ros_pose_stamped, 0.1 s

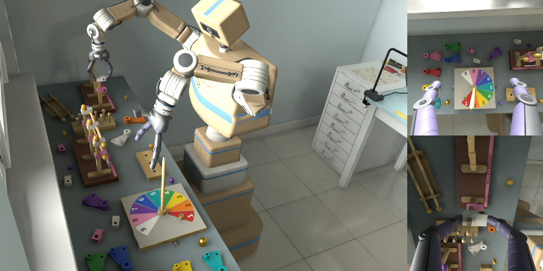R 471 -376 189, 0 0 -100, -100 1 0, 41, tips 0 -29 146, 0 28 146. L 498 377 313, 37 0 -93, 0 -100 0, 126, tips 0 75 146, 0 -74 147. Base. Camera 789 1264 1051, -40 -71 -58, -90 43 9
right_pose: {position: {x: 0.4710, y: -0.3761, z: 0.1889}, orientation: {x: 0.704, y: -0.710, z: 0.003, w: 0.001}}
right_gripper: {position: 0.0409}
right_thumb: {thumb_x: 0.0000, thumb_y: -0.0292, thumb_z: 0.1457}
right_index: {index_x: 0.0000, index_y: 0.0283, index_z: 0.1463}
left_pose: {position: {x: 0.4979, y: 0.3773, z: 0.3129}, orientation: {x: -0.982, y: 0.000, z: -0.190, w: 0.000}}
left_gripper: {position: 0.1261}
left_thumb: {thumb_x: 0.0000, thumb_y: 0.0746, thumb_z: 0.1460}
left_index: {index_x: 0.0000, index_y: -0.0740, index_z: 0.1466}
base: {forward: 0.0000, left: 0.0000, turn_left: 0.000}

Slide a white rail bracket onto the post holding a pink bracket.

right_pose: {position: {x: 0.4711, y: -0.3672, z: 0.1907}, orientation: {x: 0.704, y: -0.710, z: 0.002, w: 0.002}}
right_gripper: {position: 0.0502}
right_thumb: {thumb_x: 0.0000, thumb_y: -0.0357, thumb_z: 0.1457}
right_index: {index_x: 0.0000, index_y: 0.0347, index_z: 0.1463}
left_pose: {position: {x: 0.4977, y: 0.3773, z: 0.3131}, orientation: {x: -0.982, y: 0.000, z: -0.190, w: 0.000}}
base: {forward: 0.0000, left: -0.0001, turn_left: 0.000}
